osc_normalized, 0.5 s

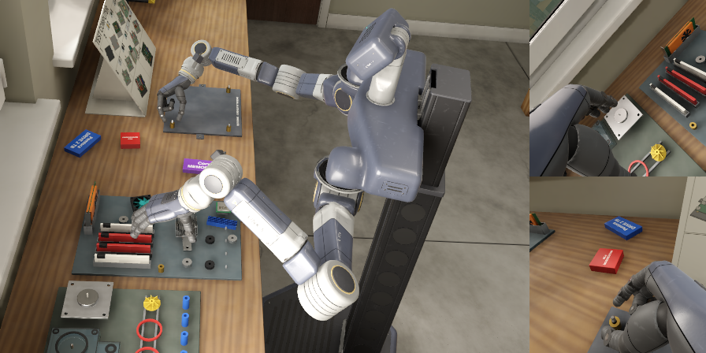R 625 -259 41, -28 65 -71, 93 38 -2, 17, tips 15 25 124, 15 69 125, 6 45 71, -9 40 65, -22 40 57. L 431 397 248, 0 0 -100, -100 0 0, 96, tips 15 12 123, 21 -106 124, 4 -106 125, -13 -107 122, -28 -104 102. Base. Camera 137 1336 1293, 8 -75 -66, -97 -20 11

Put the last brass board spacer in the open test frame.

[-0.138, 0.503, 0.358, -0.159, -0.138, 0.168, 0.64, 0.000, 0.000, 0.000, 0.000, 0.000, 0.000, 0.003, -0.006, 0.016, 0.000, 0.000, 0.006, 0.002, -0.003, 0.013, 0.000, 0.000, 0.000, 0.000, 0.000, 0.000, -1.00, 0.000, 0.000, 0.000, 0.000, 0.000, 0.000, 0.000, 0.000, 0.000, 0.000, 0.000, 0.000, 0.000, 0.000, 0.000, 0.000, 0.000, 0.000]
